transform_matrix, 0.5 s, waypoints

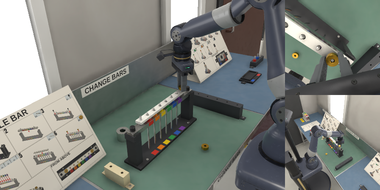R 483 -26 183, 0 0 -100, 81 -58 0, 27. Base. Camera -71 863 712, 58 -67 -47, -77 -63 -6
matrix: 0.584 0.812 0.002 0.483 0.812 -0.584 -0.004 -0.026 -0.003 0.004 -1.000 0.183; gripper: 0.027
base: 0.000 0.000 0.000

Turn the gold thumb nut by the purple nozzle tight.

matrix: 0.989 0.148 0.006 0.482 0.148 -0.989 -0.005 -0.026 0.005 0.006 -1.000 0.184; gripper: 0.000
